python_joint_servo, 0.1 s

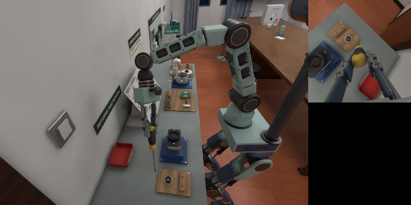R joints -11 18 -2 90 32 73 37, 501 212 239, -4 50 -87, 63 68 36, 31. Torso joints 306. Base. Camera 438 657 731, 7 -79 -61, -100 -3 -7
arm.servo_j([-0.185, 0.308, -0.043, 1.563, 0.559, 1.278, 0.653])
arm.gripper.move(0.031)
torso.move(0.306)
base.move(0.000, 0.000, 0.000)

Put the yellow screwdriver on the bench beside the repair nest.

arm.servo_j([-0.190, 0.342, -0.088, 1.608, 0.655, 1.207, 0.978])
arm.gripper.move(0.000)
